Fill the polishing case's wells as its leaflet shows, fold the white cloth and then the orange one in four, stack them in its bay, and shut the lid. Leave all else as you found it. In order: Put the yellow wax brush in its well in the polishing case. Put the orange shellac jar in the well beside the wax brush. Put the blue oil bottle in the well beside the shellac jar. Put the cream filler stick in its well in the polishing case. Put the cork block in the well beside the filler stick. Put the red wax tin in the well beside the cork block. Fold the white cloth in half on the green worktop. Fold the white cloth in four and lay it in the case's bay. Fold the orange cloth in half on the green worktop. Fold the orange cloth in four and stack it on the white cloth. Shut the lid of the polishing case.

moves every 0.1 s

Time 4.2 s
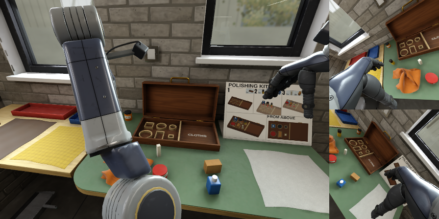C527 R578542343500600500476500597096t515488623i521606624m504606625r487607622l472604602e610556287 L460550350500600500524500403096t515512623i521394624m504394625r487393622l472396602e489558283 E486527

R499499498 L499499499
R499498499 L499498499
R499494499e500495500 L499494498e500495500
R499488499e500489500 L499488498e500489500
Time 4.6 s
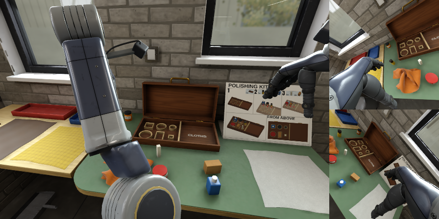C527 R578542343500600500476500597096t515488623i521606624m504606625r487607622l472604602e610557287 L460550350500600500524500403096t515512623i521394624m504394625r487393622l472396602e489558283 E486527

R499482498e500484500 L499483498e500484500
R499478498e499481501 L499479498e499480501
R499474498e499477502 L499475499e498477501
R499474499e499476501 L499474499e498476501
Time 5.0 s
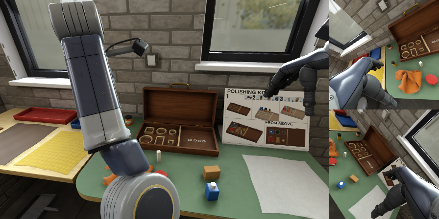C527 R578540343500600500476500597096t515488623i521606624m504606625r487607622l472604602e610556287 L460549350500600500524500403096t515512623i521394624m504394625r487393622l472396602e489558283 E486527

R499477499e500478500 L499477499e500478500
R499478498e500479500 L500478498e500479500
R500480498e500481500 L500480498e500480500
R500481498e500483501 L499481499e500482500
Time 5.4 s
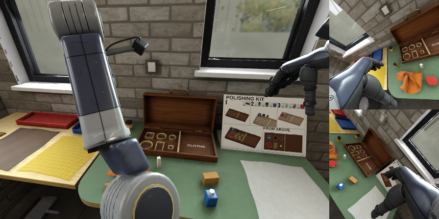C527 R578540343500600500476500597096t515488623i521606624m504606625r487607622l472604602e610555287 L460549350500600500524500403096t515512623i521394624m504394625r487393622l472396602e489557283 E486527

R499478499e499480501 L499479499e500480500
R498478499e499479501 L499479498e499480500
R498482498e500483500 L499482498e500483500
R499483498e501484500 L499483498e500483500
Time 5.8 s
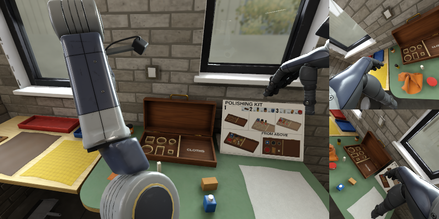C527 R578540342500600500476500597096t515488623i521606624m504606625r487607622l472604602e610555287 L460548350500600500524500403096t515512623i521394624m504394625r487393622l472396602e489557283 E486527

R500481499e500482501 L499481499e500482500
R500479499e500481501 L500480499e499480501
R499477498e500479501 L499478498e499479501
R498477498e500479500 L499478498e500478500
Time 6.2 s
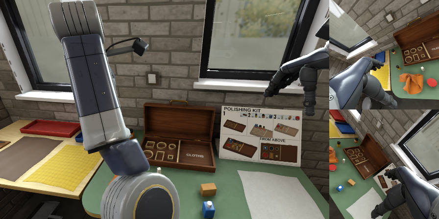C527 R578541343500600500476500597096t515488623i521606624m504606625r487607622l472604602e610556287 L460549350500600500524500403096t515512623i521394624m504394625r487393622l472396602e489558283 E486527

R498479498e500480500 L499479498e500479500
R499479498e500481500 L499479498e499480500
R500481498e500482501 L499481499e499482501
R499482499e500483501 L499482499e500482500
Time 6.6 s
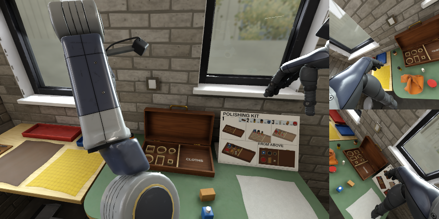C527 R578541342500600500476500597096t515488623i521606624m504606625r487607622l472604602e610556287 L460549350500600500524500403096t515512623i521394624m504394625r487393622l472396602e489557283 E486527

R499484499e501484500 L499484498e501484500
R499488498e501488500 L499488498e501488500
R499493498 L499493498e501493500
hold
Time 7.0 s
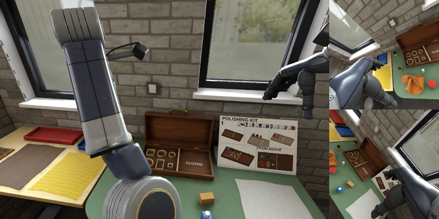C527 R578543343500600500476500597096t515488623i521606624m504606625r487607622l472604602e610557287 L460551350500600500524500403096t515512623i521394624m504394625r487393622l472396602e489558283 E486527

hold
hold
hold
hold
Le496503503
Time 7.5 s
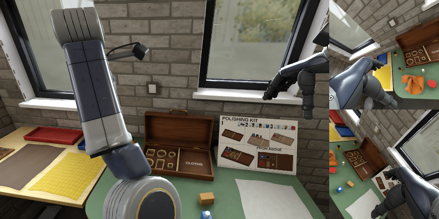C527 R578543343500600500476500597096t515488623i521606624m504606625r487607622l472604602e610557286 L460551350500600500524500403096t515512623i521394624m504394625r487393622l472396602e489558283 E486527

Le490509508
Le486512511
Le486512510
hold
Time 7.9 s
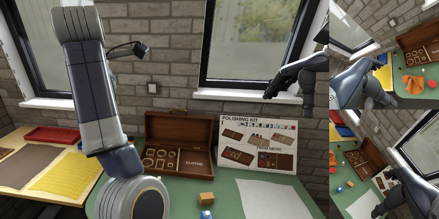C527 R578542343500600500476500597096t515488623i521606624m504606625r487607622l472604602e610556287 L460550350500600500524500403096t515512623i521394624m504394625r487393622l472396602e485562286 E486527

hold
hold
hold
hold
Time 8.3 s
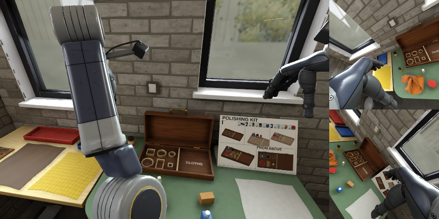C527 R578542343500600500476500597096t515488623i521606624m504606625r487607622l472604602e610556287 L460550350500600500524500403096t515512623i521394624m504394625r487393622l472396602e484562287 E486527

hold
B504502497
B511506492
L498500500 B520510485
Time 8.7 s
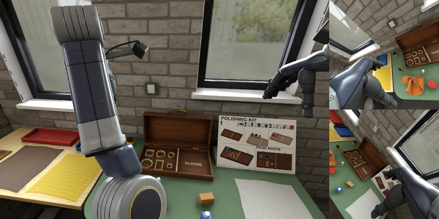C526 R577542343500600500476500597096t515488623i521606624m504606625r487607622l472604602e609556288 L460550351500600500524500403096t515512623i521394624m504394625r487393622l472396602e483562287 E486527

B529514479
B537518473
B543521469
B548523465
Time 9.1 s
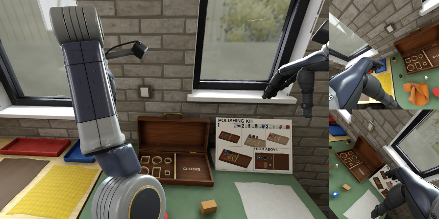C527 R577542343500600500476500597096t515488623i521606624m504606625r487607622l472604602e611556286 L459550351500600500524500403096t515512623i521394624m504394625r487393622l472396602e485562285 E486527

B552524462
B555525460
B555525460
B555525460
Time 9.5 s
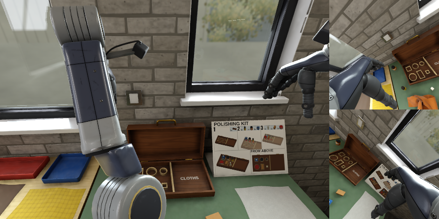C527 R578542343500600500476500597096t515488623i521606624m504606625r487607622l472604602e611556286 L460550350500600500524500403096t515512623i521394624m504394625r487393622l472396602e485562284 E486527

B553525462
B549524464
B544521467
B539518472
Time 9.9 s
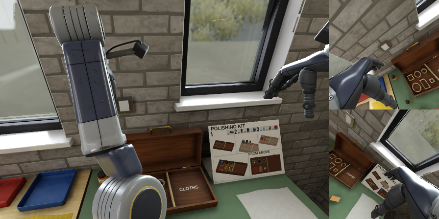C527 R578542342500600500476500597096t515488623i521606624m504606625r487607622l472604602e612556285 L460550350500600500524500403096t515512623i521394624m504394625r487393622l472396602e486562284 E486527

B532515477
B523512483
B514507489
B506503495
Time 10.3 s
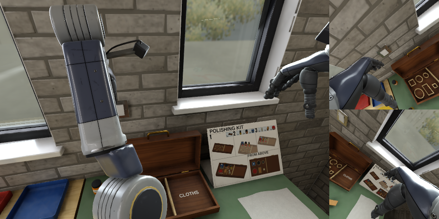C527 R578542342500600500476500597096t515488623i521606624m504606625r487607622l472604602e611556285 L460550350500600500524500403096t515512623i521394624m504394625r487393622l472396602e485562285 E486527

hold
hold
hold
hold
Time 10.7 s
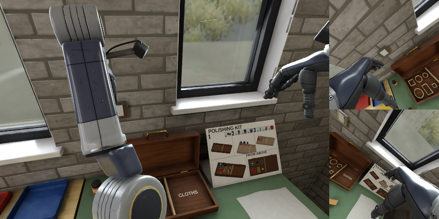C527 R578542343500600500476500597096t515488623i521606624m504606625r487607622l472604602e610556287 L460550350500600500524500403096t515512623i521394624m504394625r487393622l472396602e484562287 E486527

hold
hold
hold
hold
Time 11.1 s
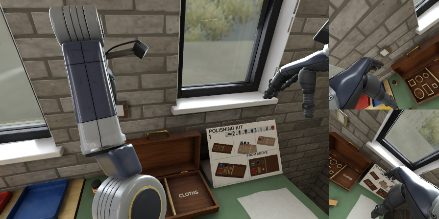C527 R578542342500600500476500597096t515488623i521606624m504606625r487607622l472604602e610556286 L460550350500600500524500403096t515512623i521394624m504394625r487393622l472396602e484562287 E486527

hold
E501501
E507517
E519545
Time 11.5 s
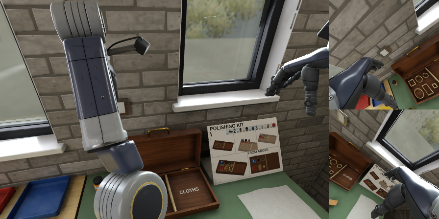C529 R579541342500600500477500597096t515488623i521606624m504606625r487607622l472604602e611555285 L462549351500600500523500403096t515512623i521394624m504394625r487393622l472396602e485561287 E487529

E533578
E543599
E544602
E536583
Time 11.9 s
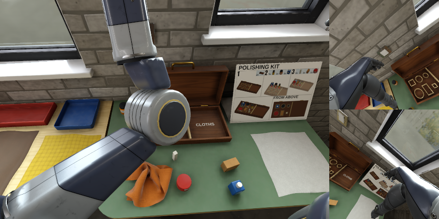C552 R598532331500600500494500600096t515488623i521606624m504606625r487607622l472604602e620546270 L484540360500600500506500400096t515512623i521394624m504394625r487393622l472396602e496552293 E497552

hold
hold
hold
hold
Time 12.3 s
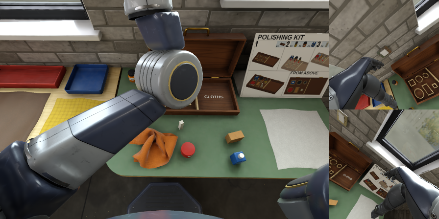C559 R603529328500600500499500600096t515488623i521606624m504606625r487607622l472604602e621543266 L490538363500600500501500400096t515512623i521394624m504394625r487393622l472396602e499549295 E500559

hold
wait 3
Li499500500m500510500r500504501
Li497500500m500534493r500524499l501512505
Li495500500m501554471r501557481l504543504
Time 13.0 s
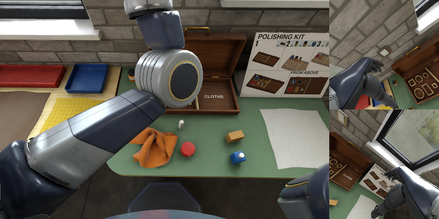C559 R603529328500600500499500600096t515488623i521606624m504606625r487607622l472604602e621543266 L490538363500600500501500400090t515512623i519394624m504420621r487411622l473404606e499549295 E500559

Li495500500m502547457r502558455l507562480
Lm502525463r503536451l505548456
Lr501510469l502520458
Lm500502493l500501477
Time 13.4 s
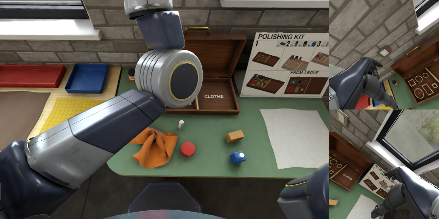C559 R603529328500600500499500600096t515488623i521606624m504606625r487607622l472604602e621543266 L490538363500600500501500400072t515512623i515395624m506456579r490460571l478462565e499549295 E500559

Lm500500495r500500494l501500494
Lm500500496r500500498l501500498
Lr500500498l501500498
Ri501500500r500495501 Lr500499499l500499499
Rm501500500r500472499l501485506 Ll500499499
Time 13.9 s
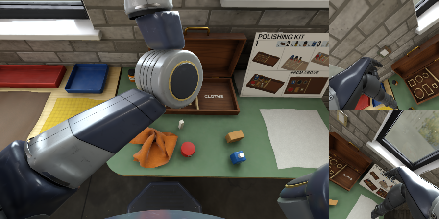C559 R603529328500600500499500600096t515488623i521606624m504606625r487606622l472604602e621543266 L490538363500600500501500400072t515512623i515395624m506456574r490460567l479461560e499549295 E500559

Ri502500500m502500500r501440477l505454502
Rr502443452l507438477 Lr500500499
Rr505469448l506455454
Rr502494470l504484459
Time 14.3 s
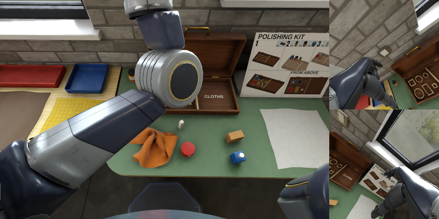C559 R603529328500600500499500600096t515488623i523605624m506606625r490540577l478539581e621543266 L490538363500600500501500400072t515512623i515395624m506456574r490460566l479461560e499549295 E500559

Rr500500493
Rr500500498l501500497
Rr500500498l501500497
Rl501500498
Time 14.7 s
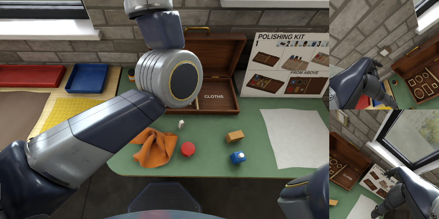C559 R603529328500600500499500600096t515488623i523606624m506606625r490540567l479538562e621543266 L490538363500600500501500400072t515512623i515395624m506456574r490460566l479461560e499549295 E500559

hold
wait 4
L497499500501500500500
L494498502503500500500e496502505
L490496504504500501500e492507508
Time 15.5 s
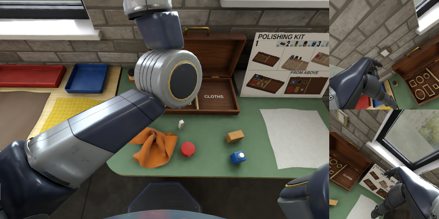C559 R603529328500600500499500600096t515488623i523606624m506606625r490540566l479539560e621543266 L490537363500600502501502400072t515512623i515395624m506456574r490460566l479461560e498550296 E500559

L487495506506500501500e490509510
L485493508508500501500e486512513
Re500501501 L483492510510500502500e482514516
L482492510511501504500e478517517
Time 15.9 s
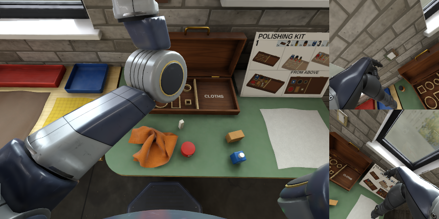C559 R603529328500600500499500600096t515488623i523606624m506606625r490540566l479539560e621543266 L484534368497599513501513401072t515512623i515395624m506456574r490460566l479461560e492554302 E500559

L482492509512503506500e474519518
L483493509513504507500e470521518
L486495508513506508500e467521517
L489498506512508510500e462523516
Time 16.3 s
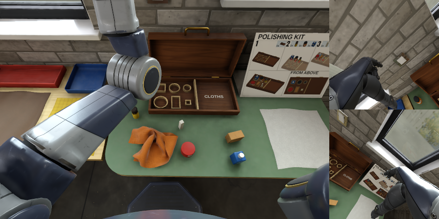C559 R603530328500600500499500600096t515488623i523606624m506606625r490540566l479539560e622544266 L477532373487594532492531405072t515512623i515395624m506456574r490460566l479461560e480564309 E500559

L492504504511510512500e457525514
L495510502510512513500e453525511
L496516501508512514500e450526507
L494523500506511513500e446524503
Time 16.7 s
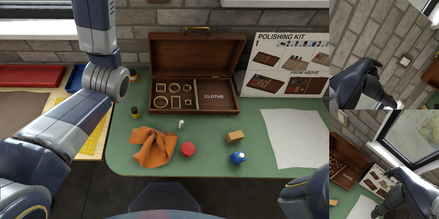C559 R603529328500600500499500600096t515488623i523606624m506606625r490540566l479539560e622543266 L474535375476584548470541414072t515512623i515395624m506456574r490460566l479461560e459574314 E500559

L491530498503510512500e444523498
L489537495501510510500e443521493
L490544492498511508500e444522487
L492551487494512507500e446519482
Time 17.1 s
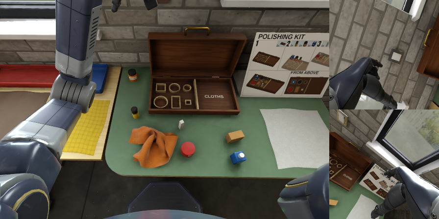C559 R603529328500600500499500600096t515488623i523606624m506606625r490540566l479539560e622544266 L471551374470578554450536421072t515512623i515395624m506456574r490460566l479461560e435584311 E500559

L493557481491512505500e448519477
L492560476488511503500e452517474
L491557472487509501500e456513472
L488551471488507499500e459509470
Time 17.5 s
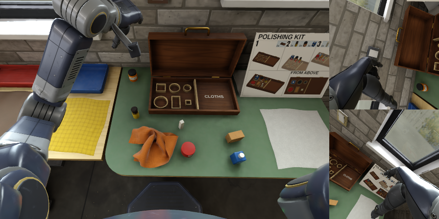C559 R604529328500600500499500600096t515488623i523606624m506606625r490540566l479539560e622544266 L468577364473585546436520426072t515512623i515395624m506456574r490460566l479461560e414592299 E500559

L485545471488505497500e462507469
L484539471488502496500e466504470
L485536470488501496500e470502470
L488533469488501495500e474502469
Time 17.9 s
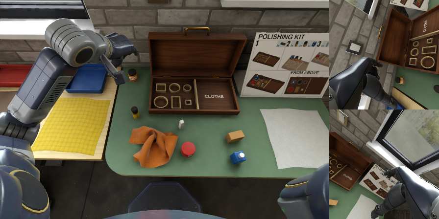C559 R604529328500600500499500600096t515488623i523606624m506606625r490540566l479539560e622544266 L462596351480593532433510426072t515512623i515395624m506456574r490460566l479461560e399594286 E500559

L491530468488500494500e478502470
L493527468489499494500e481502471
L495524470489499493500e484501473
L497520472490499493500e487501475
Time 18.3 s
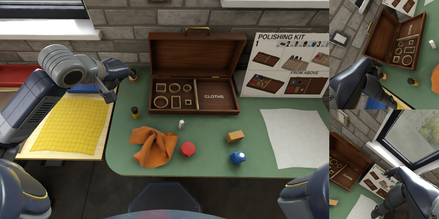C559 R604530328500600500499500600096t515488623i523606624m506606625r490540566l479539560e622544266 L460609337489598515434504425072t515512623i515395624m506456574r490460566l479461560e390595272 E500559

L498516474491499494500e490501478
L499513477492499495500e493501482
L500510480493500495500e495501485
L500507485495500496500e496501488
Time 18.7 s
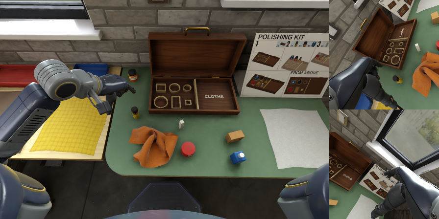C559 R604530328500600500499500600096t515488623i523606624m506606625r490540566l479539560e622544266 L460615327497600503435501424072t515512623i515395624m506456574r490460566l479461560e387596263 E500559

L500504489497499497500e498500492
L500502493498499499500
hold
hold
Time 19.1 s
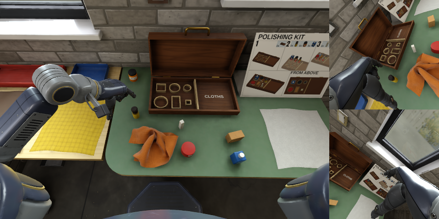C559 R604529328500600500499500600096t515488623i523606624m506606625r490540566l479539560e622544266 L460616324500600500436500423072t515512623i515395624m506456574r490460566l479461560e386596261 E500559

hold
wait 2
L499499498
hold
hold
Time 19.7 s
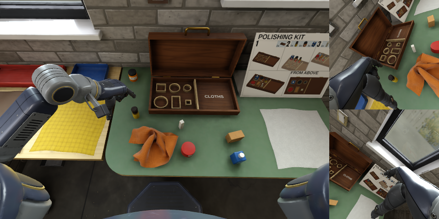C559 R604529328500600500499500600096t515488623i523606624m506606625r490540566l479539560e622544266 L460616324499600500436500423072t515512623i515395624m506456574r490460566l479461560e386596261 E500559

L499500499
hold
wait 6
R491506500500499500500t500507501i500489501m500492500e501501497 L499503508500499499500t500493502i500513502
R481514501500498500500t500512501i500485501m500488500e503503491 L498507519500498499500t500488502i500518502
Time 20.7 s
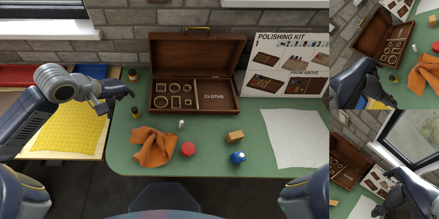C559 R601531328500600500498500600093t515492624i523598626m506601625r490540566l479539560e622544266 L460617326500600500437500422064t515509624i515403625m506456574r490460566l479461560e386596262 E500559

R472522501500497500500t500512501i501487500m500488500e504502486 L498511530500496500500t500489501i500515501
R465527502500495500500t500512500i501489500m500488500e505500480 L498514538500494500500t500490500i500504500
R461530503500494500500t500513500i500488500m500488500e504498482 L497516543500493500500t500491500i500503500
R459532503500493500500t500512500i500494500m500488500e502504494 L496517544501492500500t500499500i500504500
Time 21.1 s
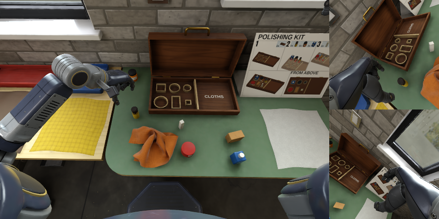C559 R586544330501600499491501600060t515509624i524582625m506585625r490540566l479539560e624544258 L459624344500600499444499417045t515495625i515413626m506456574r490460566l479461560e390596270 E500559

R458532502500493501500t500505500i500495500m501495500e500512507 L496517545501490500500t500489500i501516499m500500498r500500498l500500498
R458532503501492501500t500504500i500497500m501495500e499516513 L497517546501489500500t500498500i500501500m500500499r501500500l501500500
R459532503501491500500t500503500 L497516546501489500500m500500501r500500501l500500501
R459532503500491500500t500500499i500499500m500499500 L497516545501489500500t500501499m500500501r500500501l500500501
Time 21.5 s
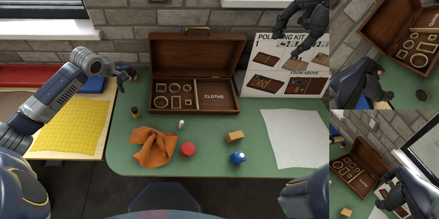C559 R568558331501600500478500598050t515514624i524579625m507579625r490540566l479539560e624550262 L457631364500600499458499409041t515492625i515416626m506457574r490460566l479461560e396596280 E500559

R459532503500491501500t500506500i500496500m500497500r500500499l500500499 L497517545501490500500e517495526
R459532503500491501500t500502500i500499500m500499500 L497517545501490500500e519493527
R460531502500491500500t500505500i500498500m500497499 L496516546501490500500e522492527
R460531502501490500500t500499500i500501500m499500500e489519526 L497516545501491500500e526492527
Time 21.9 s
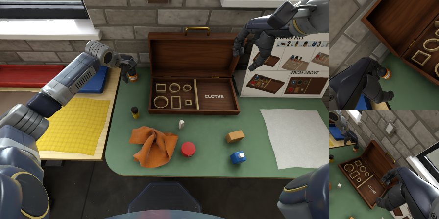C559 R550573333501600499465501594044t515518624i524576625m507577625r490540566l479539559e621555272 L456639384500600499471499404040t515491624i515415626m506456574r490460566l478461560e404593292 E500559

R459532503501490500500i500501500m500501500r500500501e487521527 L497515542501492500500e527492525
R459532503500490500500e485517526 L498513538502493500500e527491523
R459532503500490500500e486514524 L498510530
R459532502500489501500 L498506520501497500500
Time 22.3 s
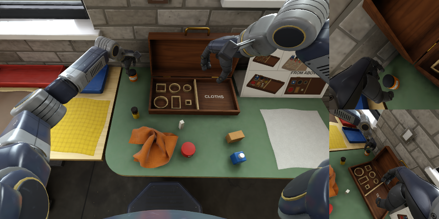C559 R532587334500600499451501587047t515516624i524577625m507578625r490540566l479539559e614563283 L455645399500600499479499402040t515491624i515415626m506456574r490460566l478461560e415589301 E500559

R459531502501489501500 L498503509
R460531503501490500500
R460532503500490500500e477513523
R459532503500490500500e476513522 L500499499
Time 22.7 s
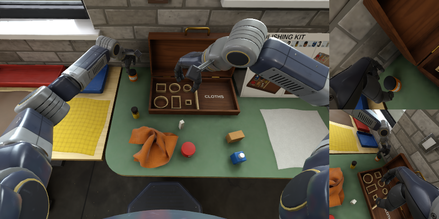C559 R515601336501600499437501578047t515516624i524577625m507578625r490540566l479539559e605569293 L455645401500600500480500402040t515491624i515415626m506456574r490460566l478461560e418588303 E500559

R460532503501491500500e475515520
R460532503501491501500e473516518
R460531503500491501500e472515517
R460531503500491500500e470514517
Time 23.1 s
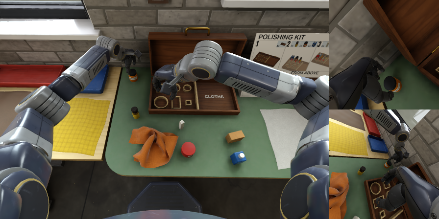C559 R497616338500600499427501568047t515516624i524577625m507578625r490540566l479539559e593576302 L455645401500600500480500402040t515491624i515415626m506456574r490460566l478461560e418588303 E500559

R460532503501492500500e468514515
R460532504501493501500e468513513
R460531504501493501500
R461531503501493500500
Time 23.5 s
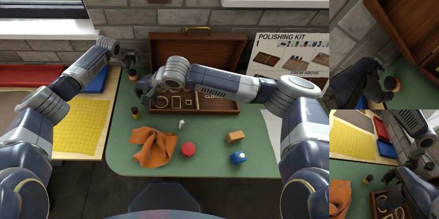C559 R479630339501600500419501559047t515516624i524577625m507578625r490540566l479539559e579581308 L455645401500600500480500402040t515491624i515415626m506456574r490460566l478461560e418588303 E500559

R463530503500494500500
R466527503500496501500
R473520503501497501500
R482513502
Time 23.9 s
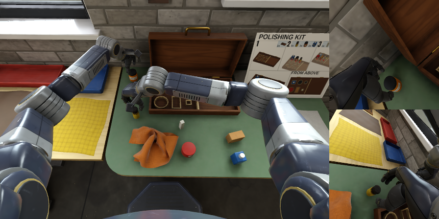C559 R465641340501600500416501554047t515516624i524577625m507578625r490540566l479539559e565586310 L455645401500600500480500402040t515491624i515415626m506456574r490460566l478461560e418588303 E500559

R492506501
R499501500500500501500
R501499499
R501499499e500496502
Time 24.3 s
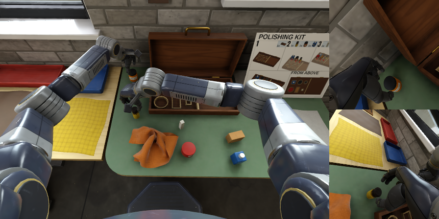C559 R464642341500600500416500554047t515516624i524577625m507578625r490540566l479539559e563587310 L455645401500600500480500402040t515491624i515415626m506456574r490460566l478461560e418588303 E500559

Re499496502
hold
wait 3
R501498498 L502499498
hold
